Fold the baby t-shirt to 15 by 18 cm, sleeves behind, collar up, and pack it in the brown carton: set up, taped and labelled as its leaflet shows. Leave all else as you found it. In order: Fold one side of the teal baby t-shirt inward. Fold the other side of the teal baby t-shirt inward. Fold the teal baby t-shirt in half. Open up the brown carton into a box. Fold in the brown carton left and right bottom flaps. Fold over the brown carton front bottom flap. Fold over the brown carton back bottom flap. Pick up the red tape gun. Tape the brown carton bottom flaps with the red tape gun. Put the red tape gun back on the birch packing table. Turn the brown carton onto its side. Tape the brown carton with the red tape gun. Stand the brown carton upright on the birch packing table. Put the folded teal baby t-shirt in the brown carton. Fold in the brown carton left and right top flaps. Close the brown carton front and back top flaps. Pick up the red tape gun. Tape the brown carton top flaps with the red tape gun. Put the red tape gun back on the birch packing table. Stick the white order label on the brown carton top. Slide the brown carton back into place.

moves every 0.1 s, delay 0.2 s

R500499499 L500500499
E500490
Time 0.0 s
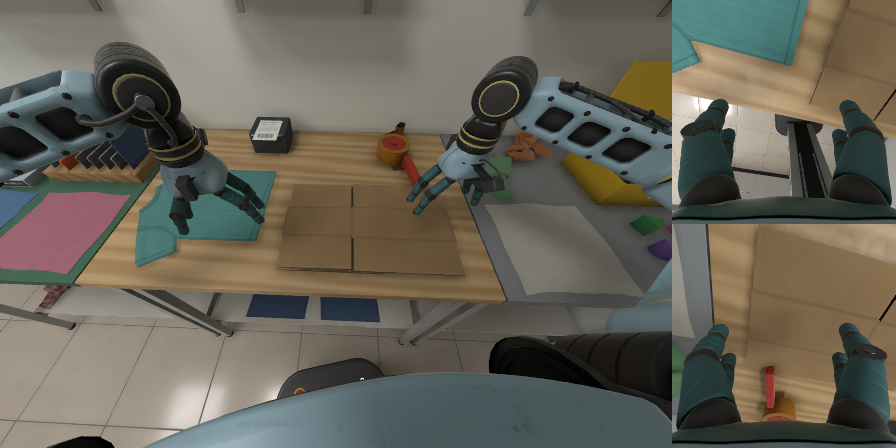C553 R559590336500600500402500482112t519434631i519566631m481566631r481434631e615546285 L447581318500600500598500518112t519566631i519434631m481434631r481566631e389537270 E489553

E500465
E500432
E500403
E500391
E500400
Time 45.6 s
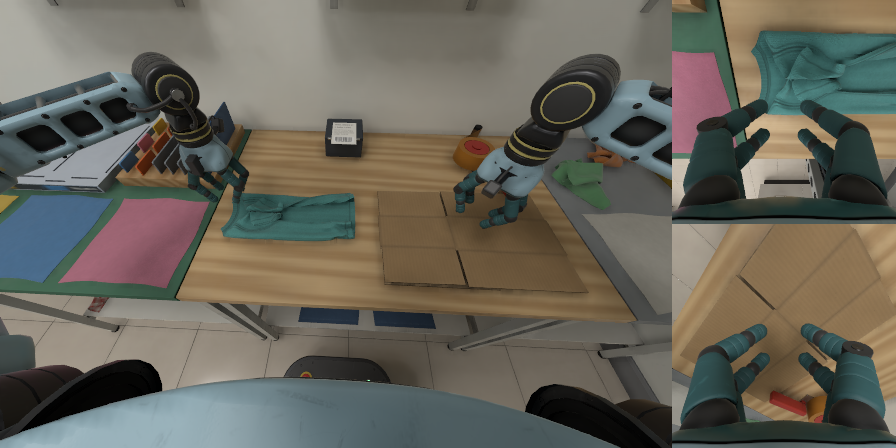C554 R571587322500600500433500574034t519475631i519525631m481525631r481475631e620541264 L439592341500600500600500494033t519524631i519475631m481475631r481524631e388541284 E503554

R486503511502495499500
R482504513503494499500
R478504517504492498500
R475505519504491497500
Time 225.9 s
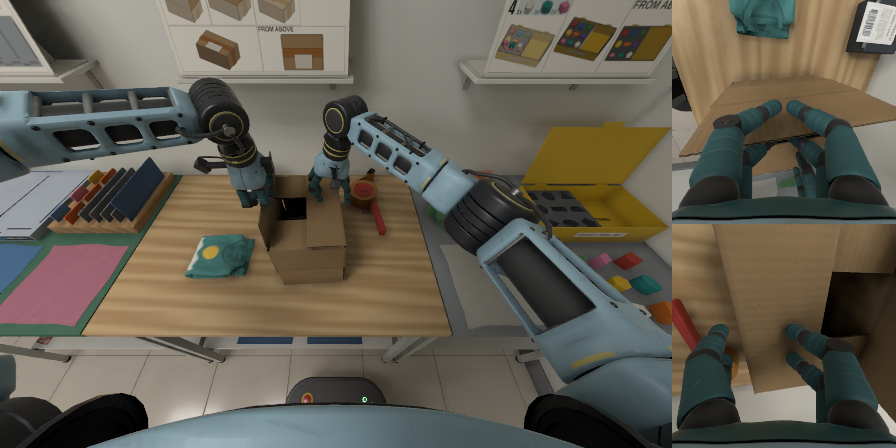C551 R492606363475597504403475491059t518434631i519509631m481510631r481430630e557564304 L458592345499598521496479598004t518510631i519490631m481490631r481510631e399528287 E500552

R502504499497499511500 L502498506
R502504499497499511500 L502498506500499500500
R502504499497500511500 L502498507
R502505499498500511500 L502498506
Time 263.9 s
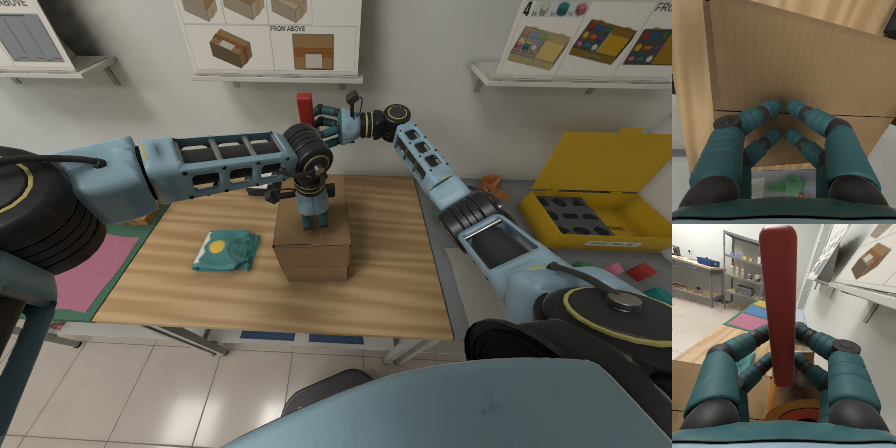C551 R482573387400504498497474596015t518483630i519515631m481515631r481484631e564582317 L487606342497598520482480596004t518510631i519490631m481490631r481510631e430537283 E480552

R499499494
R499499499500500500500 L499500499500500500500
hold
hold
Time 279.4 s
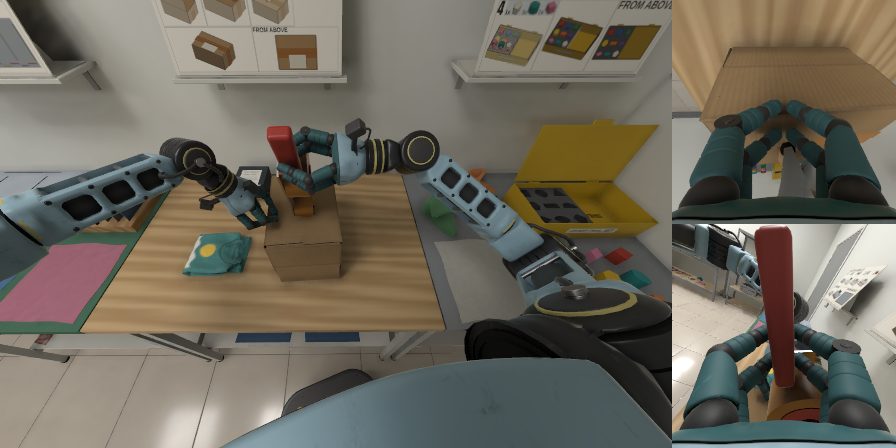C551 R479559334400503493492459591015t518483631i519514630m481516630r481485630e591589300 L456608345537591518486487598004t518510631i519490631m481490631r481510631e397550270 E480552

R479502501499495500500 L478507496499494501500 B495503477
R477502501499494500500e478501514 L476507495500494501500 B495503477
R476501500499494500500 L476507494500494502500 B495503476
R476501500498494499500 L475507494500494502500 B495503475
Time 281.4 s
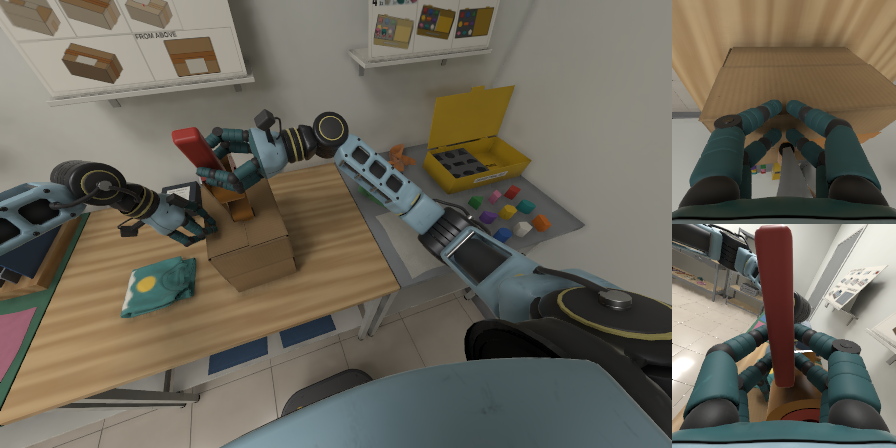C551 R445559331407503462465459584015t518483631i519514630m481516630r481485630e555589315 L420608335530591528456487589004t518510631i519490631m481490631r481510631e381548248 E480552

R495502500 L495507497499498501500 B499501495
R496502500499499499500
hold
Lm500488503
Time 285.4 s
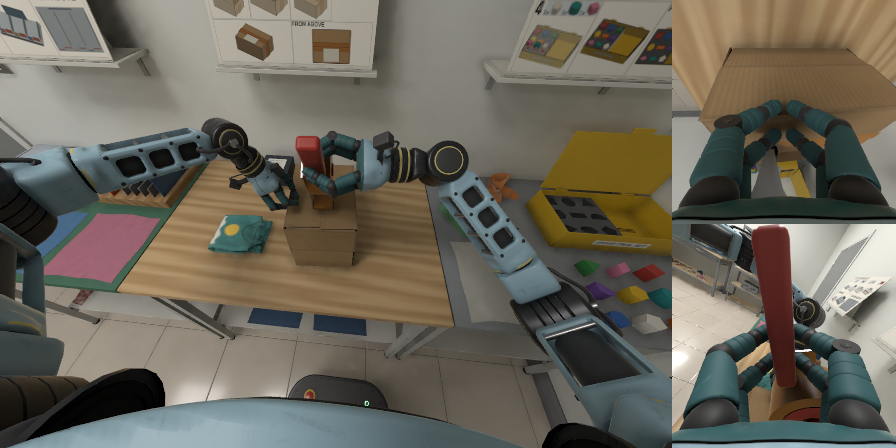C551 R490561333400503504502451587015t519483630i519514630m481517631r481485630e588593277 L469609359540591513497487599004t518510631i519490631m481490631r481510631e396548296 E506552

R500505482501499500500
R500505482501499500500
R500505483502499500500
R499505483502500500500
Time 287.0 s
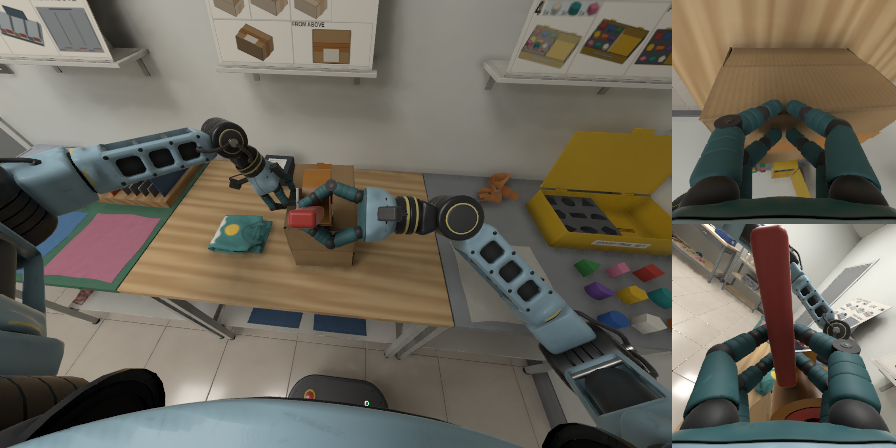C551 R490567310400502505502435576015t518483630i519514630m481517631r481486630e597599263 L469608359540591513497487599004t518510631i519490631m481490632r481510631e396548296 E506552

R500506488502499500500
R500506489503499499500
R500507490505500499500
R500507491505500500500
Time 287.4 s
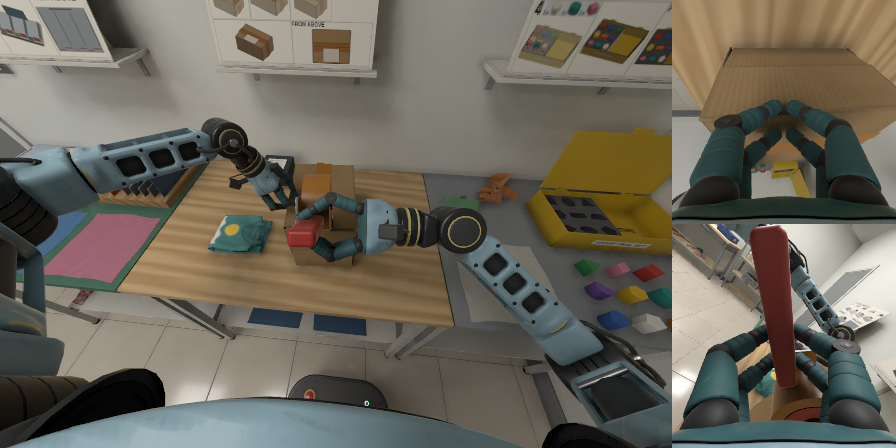C551 R489568306400502505502431573015t518483630i519514630m481517631r481486630e598600260 L469609359540591513497487599004t518510631i519490631m481490631r481510631e396549296 E506552

R500507491505500500500
R500507492505500500500
R500507493505500500500
R500507494505500500500
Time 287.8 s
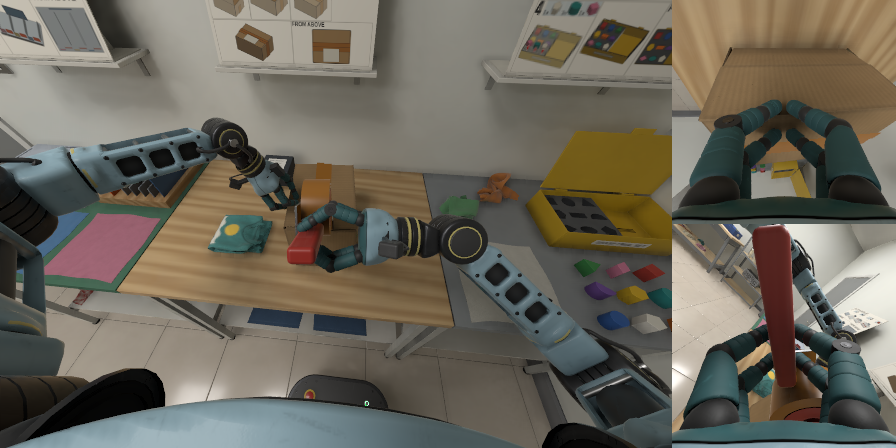C551 R489571303400503505501426567015t518483630i519514631m481517631r481486630e599601257 L469609359540591513497487599004t518510631i519490631m481490631r481510631e396549296 E506552

R500508495504500500500
R500508497
R500508498501500500500 Lm500496502
R500507499500500500500
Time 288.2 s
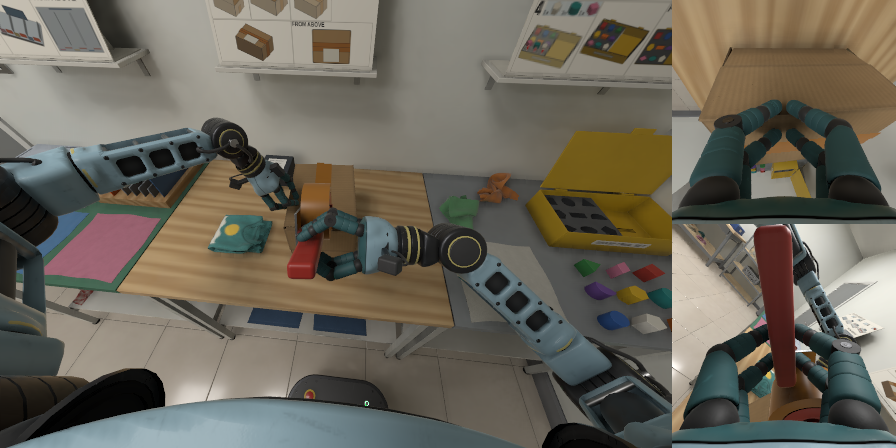C551 R489573301400502505501421562015t519483630i519515631m481517631r481486630e599602254 L469609359540591513497487599004t518510631i519490631m481490631r481510631e396549296 E506552

R500507500500500500500
R500506500i499465477m499460473r499534477
hold
hold
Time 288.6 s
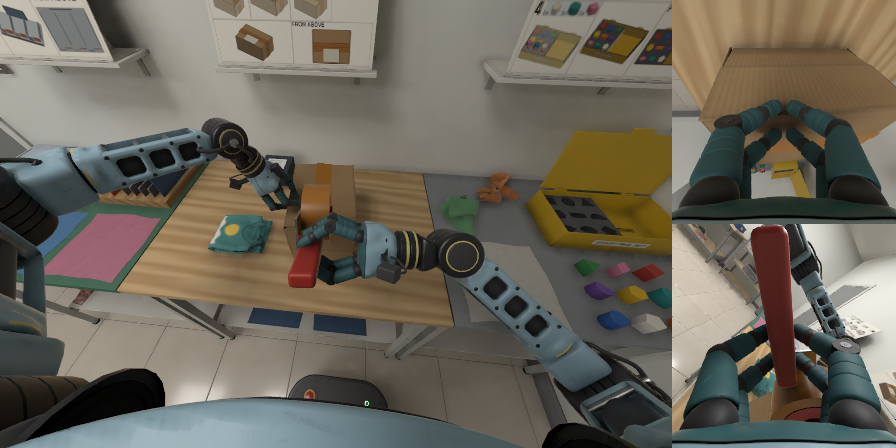C551 R489575300400502505501419559015t518483630i519514631m481517631r481486630e599602253 L469609359540591513496487599004t518510631i519490631m481490631r481510631e396549296 E506552

Ri499465478m499460473r499534478 Lm500496503
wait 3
R500500500 Lm500496502
R500500499496500500500
R500499498
R500499497495500500500
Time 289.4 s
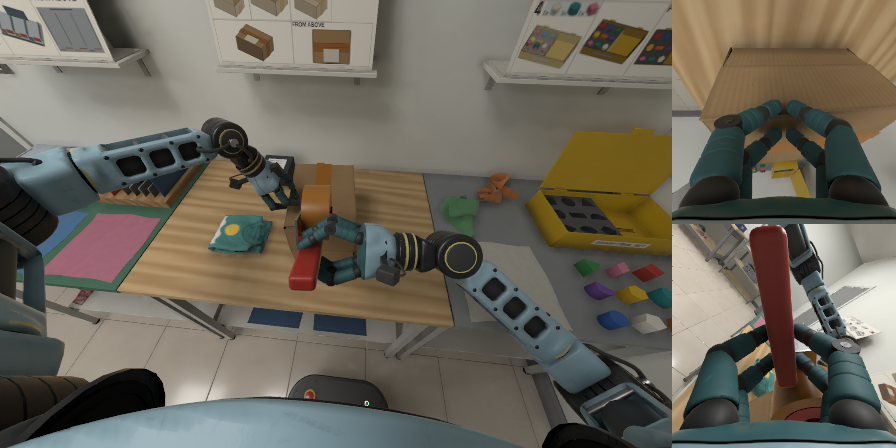C551 R489576300400502505501419558015t518483630i519514631m481517631r481486630e599603252 L469608360540591513497487599004t518510631i519490631m481490632r481510631e396549296 E506552

R500498496
R500498496
R500498496
R500498496 Lm500496501
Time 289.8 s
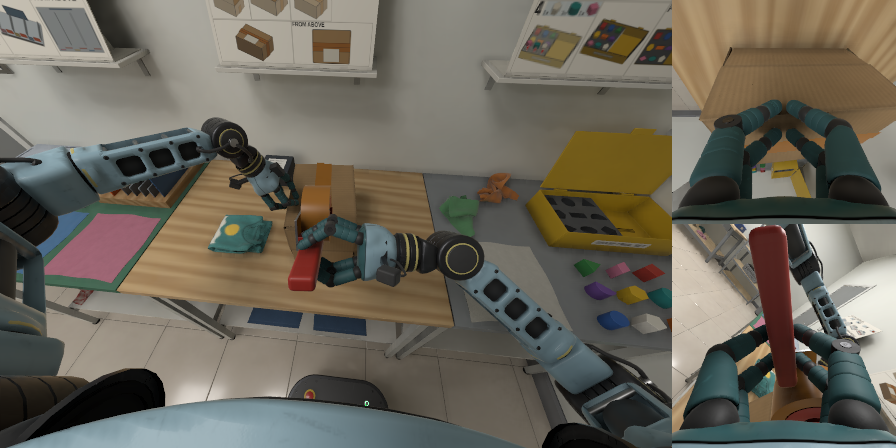C551 R489575299400502505501419559015t518483630i519514631m481517631r481486630e599602252 L469608359540591513497487599004t518510631i519490631m481490632r481510631e396549296 E506552

hold
R500499496498500500500
R500500496499500500500
R500500496500500500500
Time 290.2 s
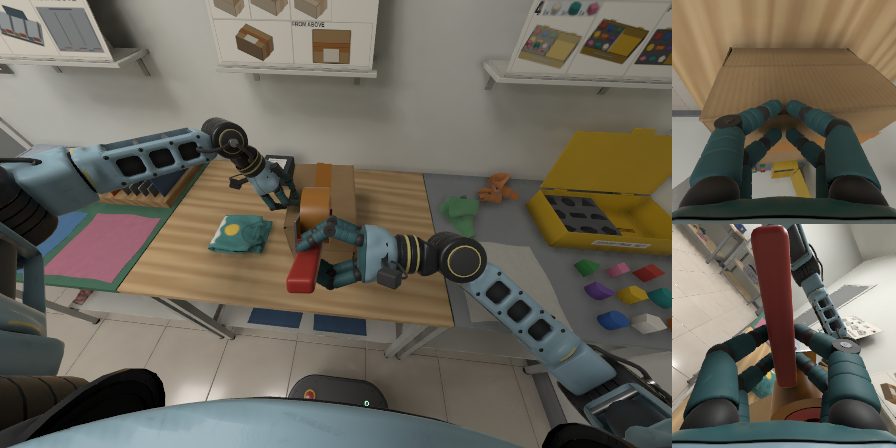C551 R489574298400502505501420560015t518483630i519514631m481517631r481486630e600602252 L469609359540591513497487599004t518510631i519490631m481490631r481510631e396549296 E506552

R500499496502500501500i499464476m499464475r499539475
R500499496503500500500i499464476m499464476r499539475 Lm500496502
R501500496504500500500
R501501497504500500500
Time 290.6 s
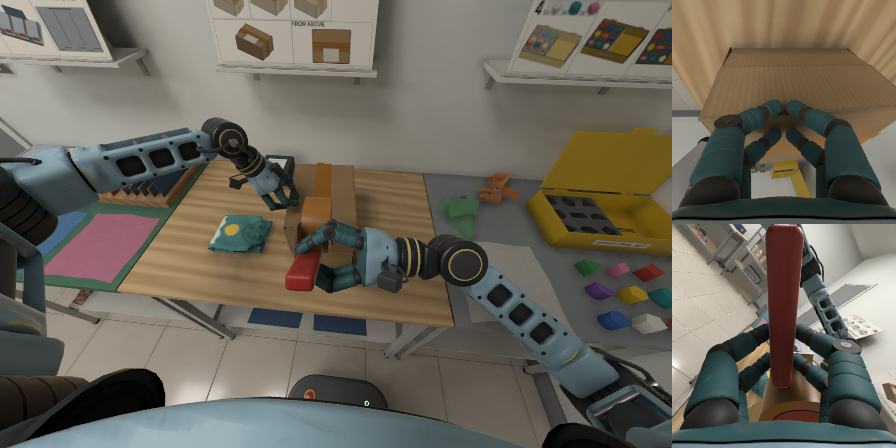C551 R489575297400502505501420560015t519484630i519515631m481514630r481482631e600602251 L469609359540591513497487599004t518510631i519490631m481489631r481510631e396548296 E506552

R500502498504500500500
R500503498504500500500
R500503499504500500500 Lm500497502
R500504500504500500500
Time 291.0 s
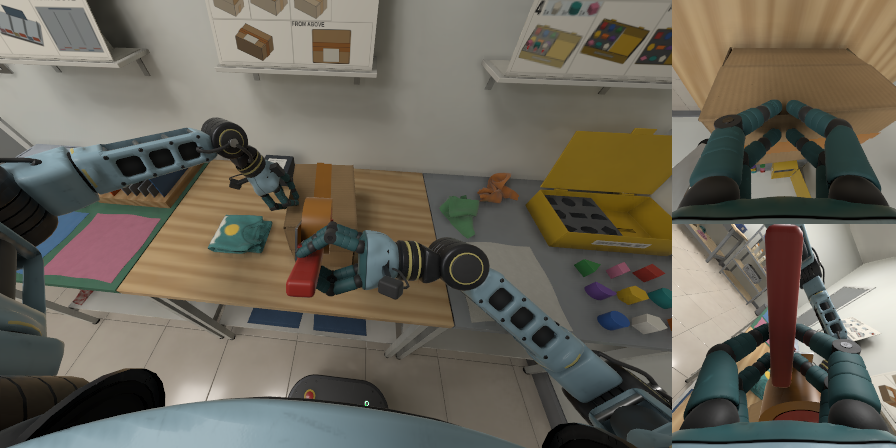C551 R489575296400502505501418558015t519484630i519515631m481514630r481482631e601602250 L469609359540591513497487599004t518510631i519490631m481490631r481510631e396548296 E506552

R500504501
R500504501503500500500
R500504501
R500504501503500500500
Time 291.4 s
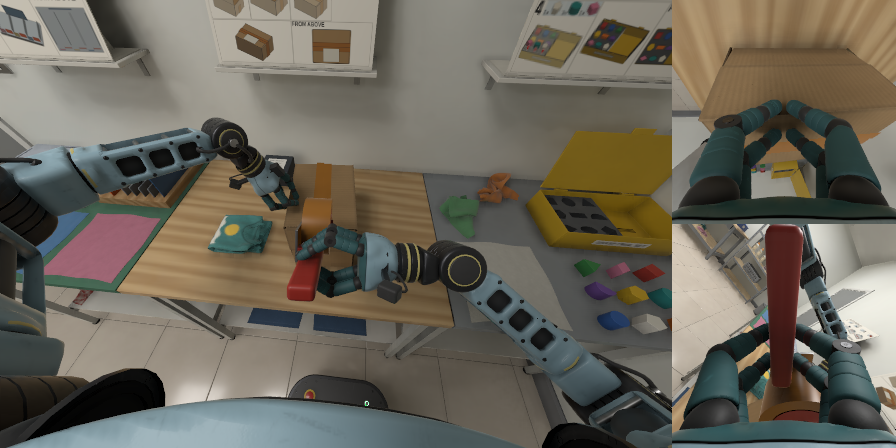C551 R489577296400502505502417555015t519484630i519515631m481514630r481482631e600603249 L469609359540591513497487599004t518510631i519490631m481490631r481510631e396548296 E506552

R500504501
R500504501m499465477r499539475
R500503501
R500502501
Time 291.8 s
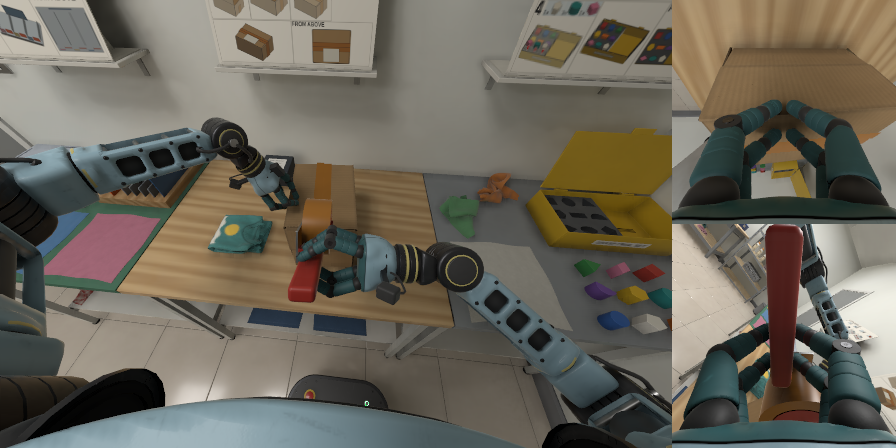C551 R489578296400502505502416554015t519484630i519515631m481514630r481482631e600603248 L469609359540591513497487599004t518510631i519490631m481490631r481510631e396548296 E506552

hold
hold
hold
hold
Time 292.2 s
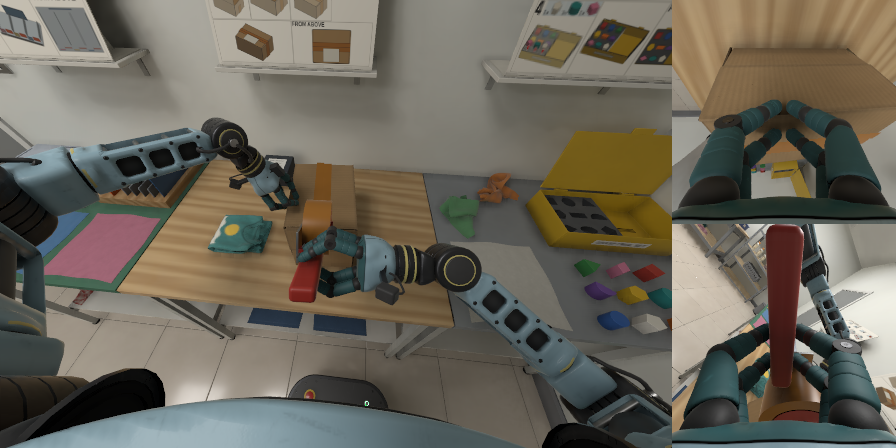C551 R489579297400502505502416554015t519484630i519515631m481514630r481482631e600603248 L469609359540591513497487599004t518510631i519490631m481490631r481510631e396548296 E506552

hold
R501500500 Lm500497503
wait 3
R501499501 Lm500496502
R501498502
R501497503 Lm500496501
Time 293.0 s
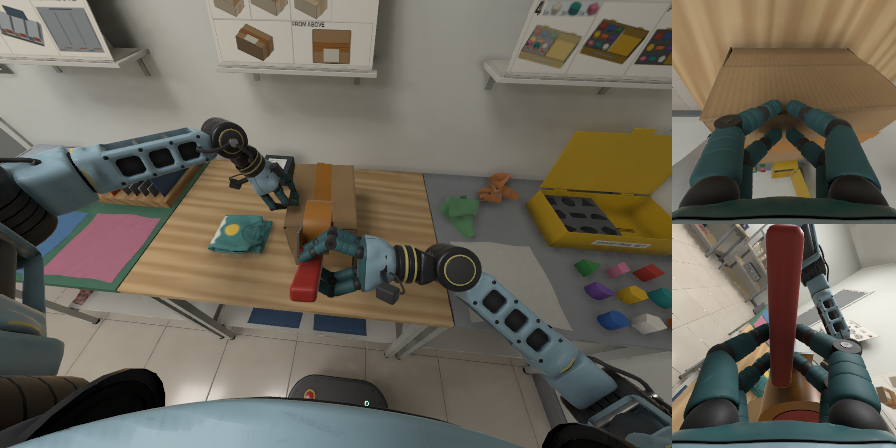C551 R489579297400502505502416554015t519484630i519515631m481513630r481482631e600603248 L469608359540591513497487599004t518510631i519490631m481490632r481510631e396548296 E506552

R500496504
R500496504t499524488m500466478r500540474
R500496504
R500496504
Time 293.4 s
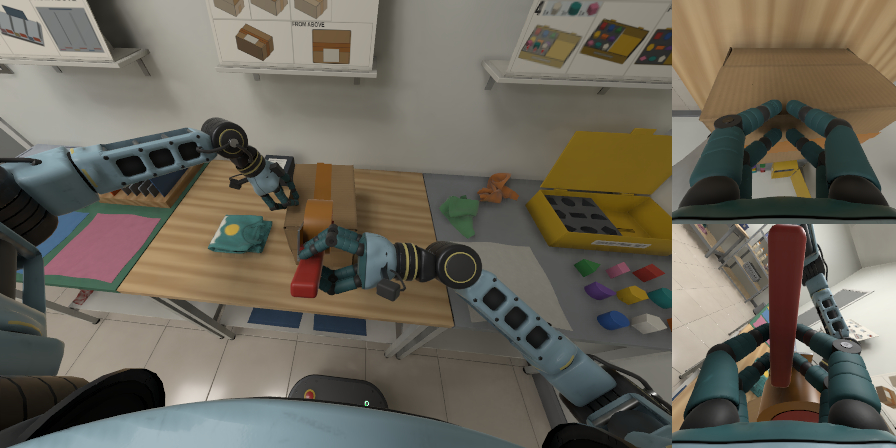C551 R490579298400502505502416554015t520484630i519515631m481513629r481482631e600603248 L469609359540591513497487599004t518510631i519490631m481490631r481510631e396548296 E506552

hold
R500497502
Lm500495502
Ri500463476m500467479
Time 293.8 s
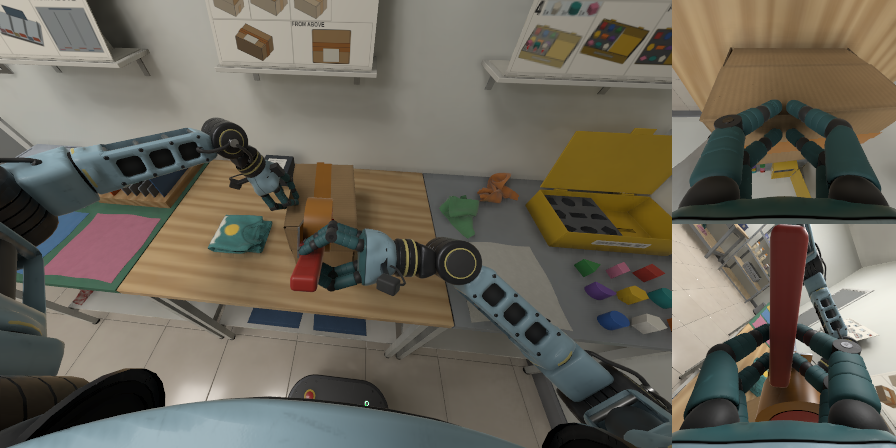C551 R490578299400502505502416555015t519484630i519515631m481512629r481481631e599603249 L469609359540591513496487599004t518510631i519490631m481491631r481510631e396549296 E506552

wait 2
R500499502
R500499503 Lm500494502
R500499504
Lm500493503
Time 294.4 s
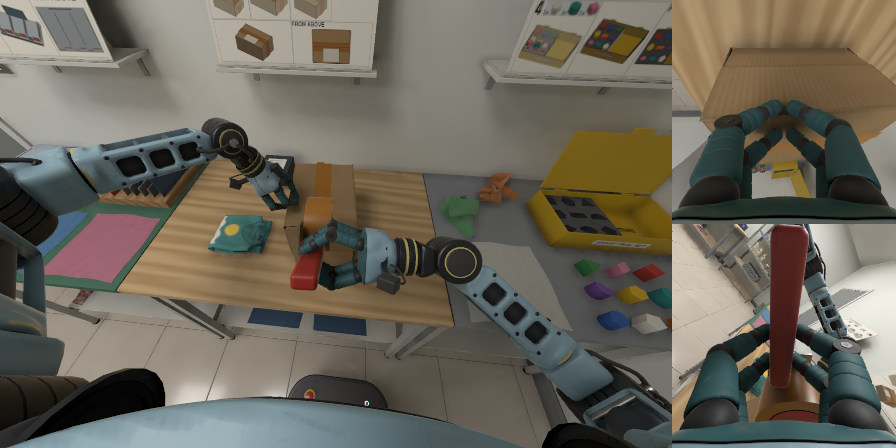C551 R490578299400502505502417555015t519484630i519515631m481512630r481481631e599603250 L469609359540591513496487599004t518510631i519490631m481491631r481510631e396548296 E506552

hold
R500501501m500468480 Lm500492503
R500502501
R500504501
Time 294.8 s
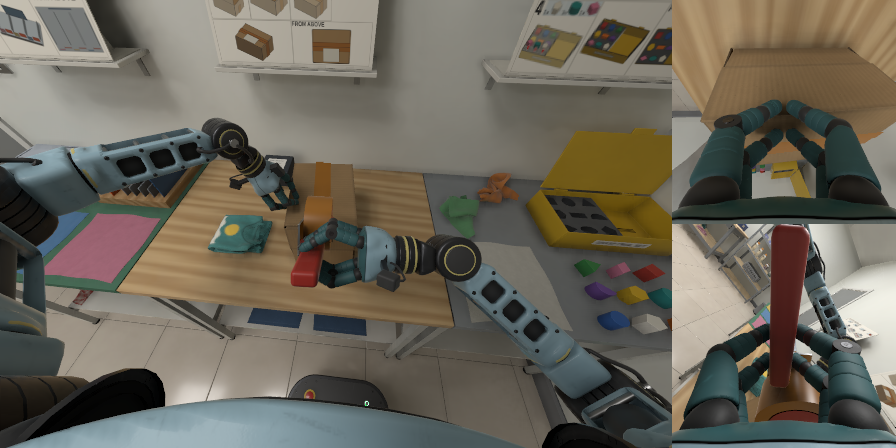C551 R490577300400502505502417555015t519484630i519515631m481512630r481481631e599603250 L469609359540591514496487599004t518510631i519490631m481492630r481510631e396549296 E506552

R500505500 Lm500491504
R500506500 Lm500490504
R500507500
R500509500
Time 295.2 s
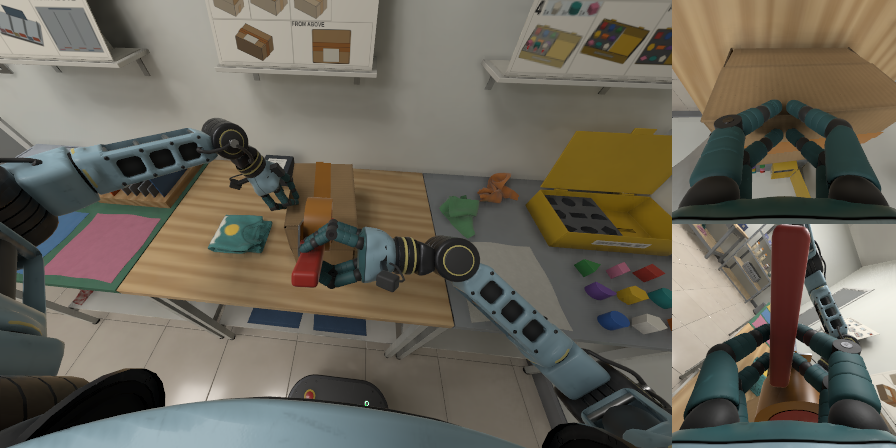C551 R490579300400502505502417555015t519484630i519515631m481512630r481481631e599604250 L469609359540591514496487599004t518510631i519490631m481492630r481510631e396549296 E506552

R500510500 Lm500489504
R500512500
R500512501
R500513501 Lm500488504
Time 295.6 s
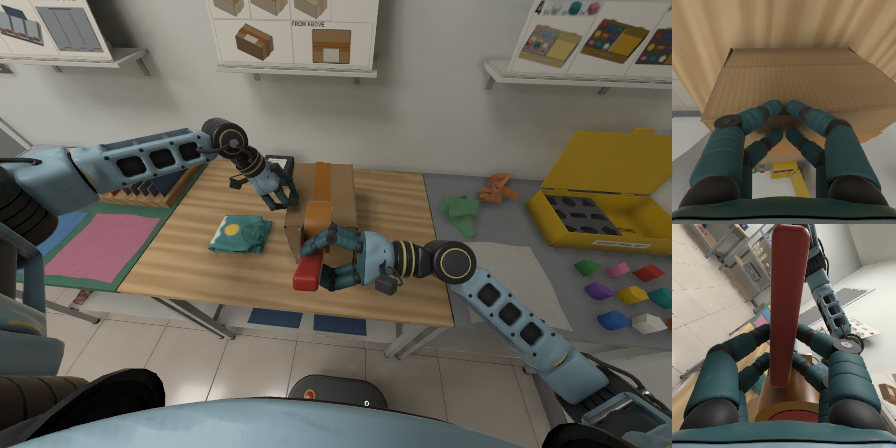C551 R490581300400501505502417555015t519484630i519515631m481512630r481481631e598604248 L469609360540591514496487599004t518510631i519490631m481492631r481510631e396548296 E506552

R500512500
R500510500
hold
Lm500487504
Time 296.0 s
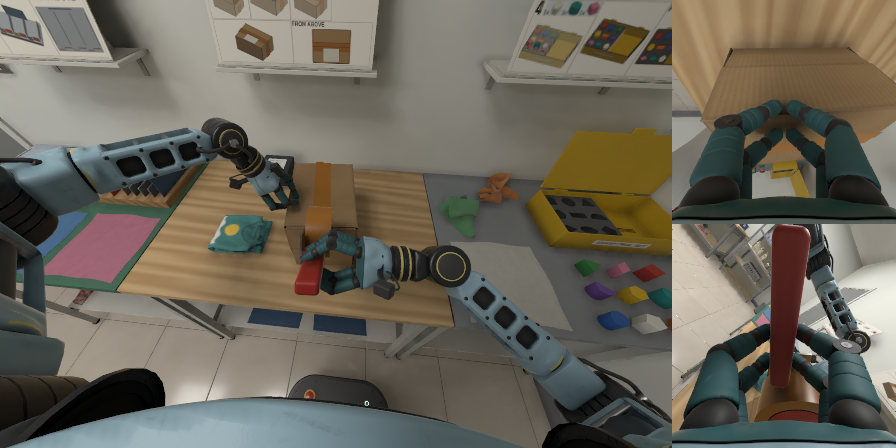C551 R490586300400501505502417555015t519484630i519515631m481512630r481481631e598605246 L469609360540591514496487599004t518510631i519490631m481491631r481510631e396548296 E506552

Ri501463475m501469481r501542473
hold
Lm500486504
hold
R500499501
R500497503502500499500
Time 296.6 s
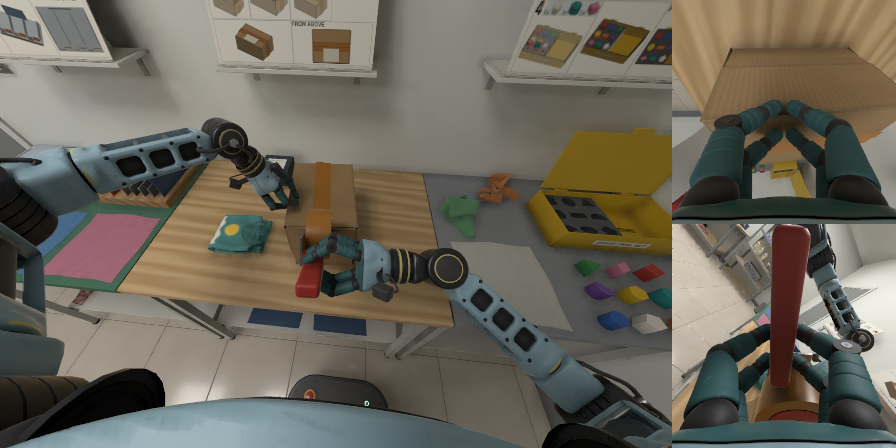C551 R490587300400502505502417555015t519484630i519515631m481512630r481481631e597606245 L469609360540591514496487599004t518510631i519490631m481491631r481510631e396548296 E506552

R500495505500500499500 Lm500486504
R500493508498500500500
R501492509497500500500 Lm500485504
R501491511496500500500
R501491511495500500500
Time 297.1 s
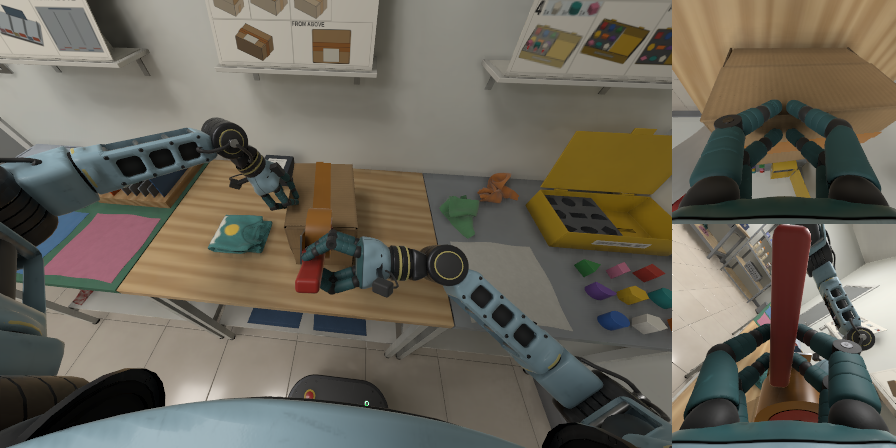C551 R489586301400502505501418558015t519484630i519515631m481512630r481481631e597605247 L469609360540591514496487599004t518510631i519490631m481491631r481510631e396548296 E506552

R500491512495501500500
R500491512495501500500
R500491512496501500500 Lm500485504
R501491512495500500500
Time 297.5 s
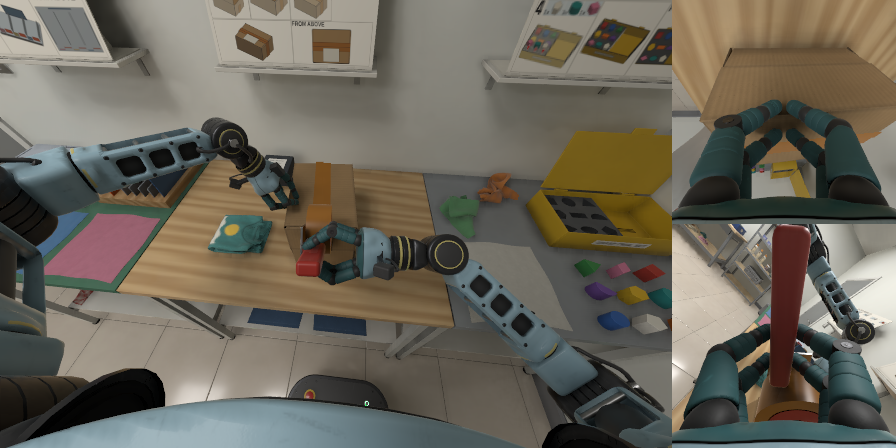C551 R490584305400502504501424565015t519484630i519515631m481512630r481481631e597605251 L469609360540591514496487599004t518510631i519490631m481491631r481510631e396548296 E506552

R501491513495500500500
R501492513495500500500 Lm500484505
R500492514495501500500i501462474m501469481r501542472
R500493514496501500500
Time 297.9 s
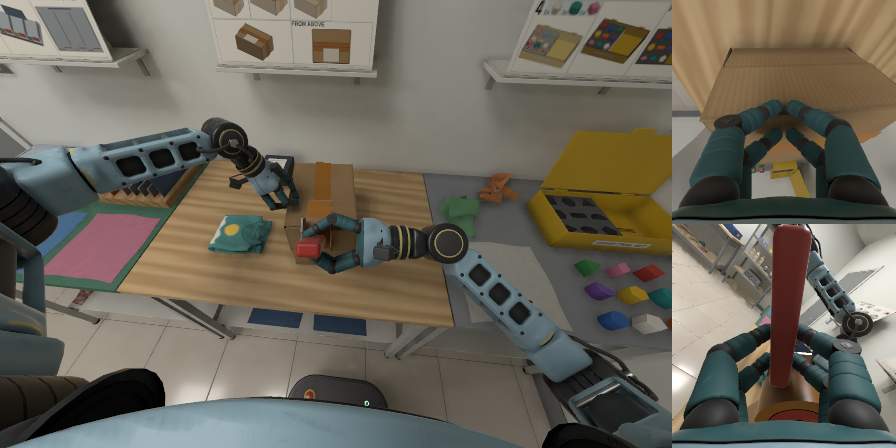C551 R490581308400503504501430571015t519484630i519515631m481512630r481481631e596604254 L469609360540591514496487599004t518510631i519490631m481491631r481510631e396548296 E506552

R500494514496501500500
R501495512497501500500
R501496511498501500500
R501497508499501500500i501462475m501469482r501542472
